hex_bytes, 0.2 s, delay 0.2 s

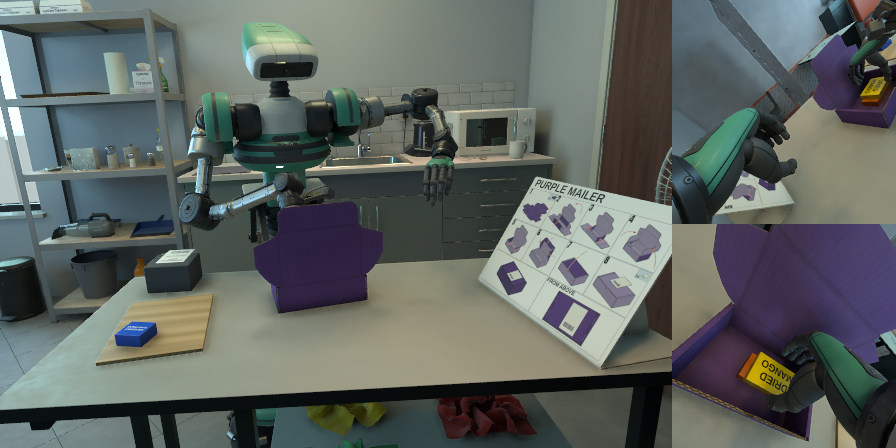R -92 381 1023, -1 100 -1, 24 0 -97, 67, tips 15 6 125, 21 87 125, 4 88 125, -13 88 122, -27 89 109. L 242 246 1152, -15 91 -39, 30 42 85, 32, tips 15 -24 124, 21 -70 125, 4 -70 125, -12 -71 121, -28 -73 109. Base. Camera 456, -1 25 97, 100 5 0

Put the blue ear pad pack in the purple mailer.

6668067AB7737F985B4CA800800800800800800800800800800800800800800800800800800800800800ABB800800800800800800800800800800800800800800800800800800
